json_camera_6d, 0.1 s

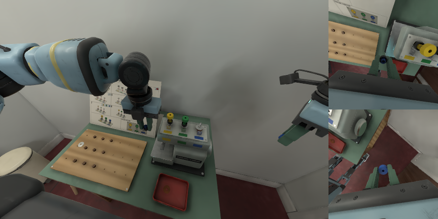R 334 75 297, 0 75 67, 82 -38 43, 25. L -68 62 402, 0 75 66, 97 15 -17, 21. Base. Head 13 41. Camera 504, 0 -75 -66
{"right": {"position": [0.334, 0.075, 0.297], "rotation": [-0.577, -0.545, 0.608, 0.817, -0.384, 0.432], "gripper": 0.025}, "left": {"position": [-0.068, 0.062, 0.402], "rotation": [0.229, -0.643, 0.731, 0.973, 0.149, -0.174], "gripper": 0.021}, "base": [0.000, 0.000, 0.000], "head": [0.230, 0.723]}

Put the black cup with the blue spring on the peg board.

{"right": {"position": [0.334, 0.075, 0.297], "rotation": [-0.577, -0.546, 0.608, 0.817, -0.384, 0.431], "gripper": 0.018}, "left": {"position": [-0.094, 0.093, 0.429], "rotation": [0.229, -0.641, 0.732, 0.973, 0.151, -0.172], "gripper": 0.018}, "base": [0.000, 0.000, 0.000], "head": [0.228, 0.723]}
